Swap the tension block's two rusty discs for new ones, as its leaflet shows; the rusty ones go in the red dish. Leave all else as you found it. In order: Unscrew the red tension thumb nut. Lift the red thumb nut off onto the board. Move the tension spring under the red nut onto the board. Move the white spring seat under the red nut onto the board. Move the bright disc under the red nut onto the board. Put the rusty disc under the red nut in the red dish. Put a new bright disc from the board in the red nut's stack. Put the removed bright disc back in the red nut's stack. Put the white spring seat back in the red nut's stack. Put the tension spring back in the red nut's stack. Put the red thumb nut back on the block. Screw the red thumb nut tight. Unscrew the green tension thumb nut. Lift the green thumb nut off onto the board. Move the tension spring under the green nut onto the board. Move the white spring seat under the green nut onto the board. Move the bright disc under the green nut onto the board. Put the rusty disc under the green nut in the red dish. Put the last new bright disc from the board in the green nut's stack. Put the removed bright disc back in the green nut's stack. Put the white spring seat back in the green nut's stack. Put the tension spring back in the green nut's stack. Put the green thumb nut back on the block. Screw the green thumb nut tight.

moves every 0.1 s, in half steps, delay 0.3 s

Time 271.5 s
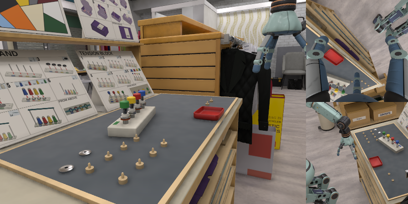C512 R592510409500600500484500401142t500418647i571541647m429541647e621407337

hold
B504499495
B512495482
B524490465
B535486450
B542483440
B545481434
B544481435
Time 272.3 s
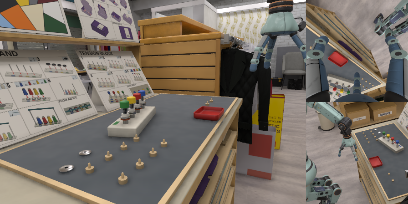C512 R593510416500600500477500403142t500418647i571541647m429541647e618406341

B540483441
B532487453
B522491468
B510496485
hold
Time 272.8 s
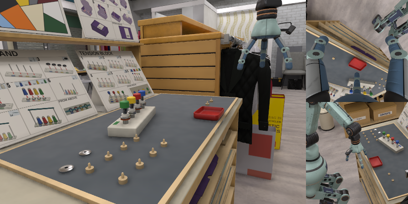C512 R597510439500600500455500411142t500418647i571541647m429541647e604407360

hold
hold
hold
hold
hold
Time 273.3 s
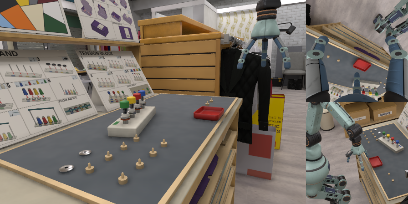C512 R599510442500600500452500413142t500418647i571541647m429541647e602407365

hold
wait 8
R482502498500542500500t500503500i497498500m503498500
R462504494500586500500t500512500i490494500m510494500
R438506489500600500500i490494500m510494500
R420508487500602500500t500510499i491495499m509495499
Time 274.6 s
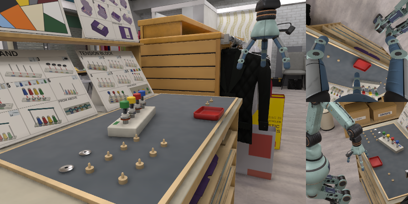C512 R598510442500600500448500415142t500418647i571541647m429541647e602407365

R410510486501602501500t500506500i491495500m509495500
R407510486500600503500t500505500i490495500m510495500
R404510485500602503500t500505500i490494500m510494500
R404510485499602501500t500507500i490494500m510494500
R404510485499602501500t500508500i490494500m510494500
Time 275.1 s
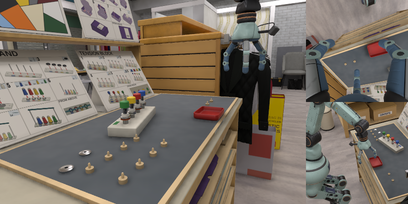C512 R578512440501600501400501492114t500434647i556532647m444532647e597407365

R404510485500602503500t500508500i490494500m510494500
R404510485500602503500t500508500i490494500m510494500
R403510484499602501500t500509500i490494500m510494500
R404510485499600501500t500509500i489494500m511494500
R401510485501602501500t500511500i489494500m511494500
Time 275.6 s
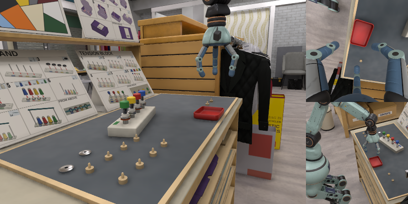C512 R552515436500600500436500577083t500445647i540523647m460523647e589411368

R404510485501602501500t500512500i489494500m511494500
R404510485500602503500t500512500i495497500m505497500
R403510487500602503500t500512500i495497500m505497500
R401510485500602503500t500512500
R404510485499602501500t500507498i489494496m511494496
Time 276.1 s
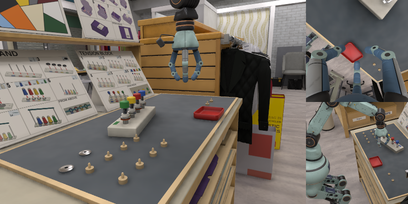C512 R525517432501600500526499597048t500461647i525514647m475514647e578418371

R404510485500604500500t500504500i499499500m501499500
R407510486501604501500t500508497i491495496m509495496
R416510486501600501500t500515495i485491492m515491492
R435506489500600503500t500500501i504502501m496502501
R456504494500594503500t500494503
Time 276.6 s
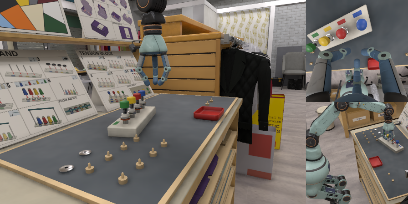C512 R499520428501600500594499534029t500474646i518510646m482510646e564430375

R479502498500560500500
R492502500500522500500
hold
hold
hold
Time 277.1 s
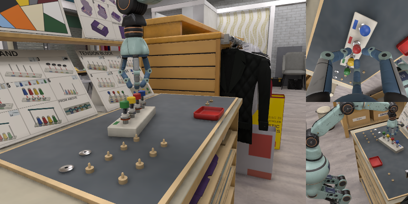C512 R486521427500600500592500461031t500476647i520511646m480511646e555441377

hold
R501510499
R503522497
R501528499
R500528500t500505500i496498500m504498500
R500528500
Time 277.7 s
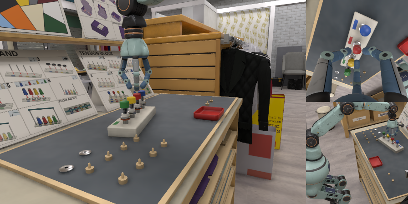C512 R486523426500600500592500462032t500476647i521512646m479512646e555441377

R500524500t500505500i496498500m504498500
R500514500t500501500i496498500m504498500
Ri496498500m499500500
Rt500503499i498499499m502499499
Rt500507497i494497497m507496497
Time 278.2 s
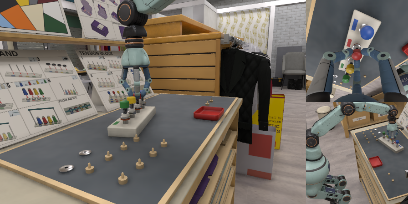C512 R486530426500600500592500462025t500480647i518510646m482510647e554443377

Rt500508497i494496496m508496496
hold
R501500499500492500500i494496497
R501500499500452500500t500506498m506496497
R500500500500406500500i493496497m507496497
R500500500500386500500t500508497i492496497m508496497
R501500499500380500500i491495496m509495496
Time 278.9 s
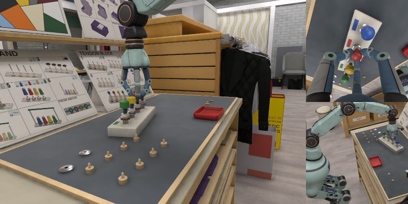C512 R486530426500600500595500468022t500481646i516509646m484509646e554443377

R501500499500378500500t500509496m510494495
R501500499500378500500
R501500499500380500500
R501500499500382500500
R501500499500382500500
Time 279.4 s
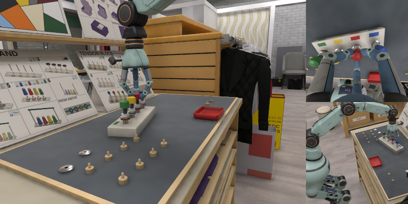C512 R486530426500600500573500568021t500481646i516509646m484509646e554443377

R503500500500382500500
R501500501500382500500
R501500501500380500500t500508497i490494495
R501500501500380500500
R501500501500380500500
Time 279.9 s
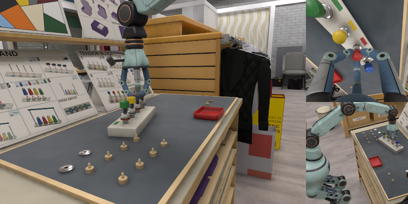C512 R486530426500600500471500596021t500482646i516509646m484509646e554443377

R500500500501382501500
R500500500501382501500
R500500500500378500500
R500500500501380499500
R500500500501382501500
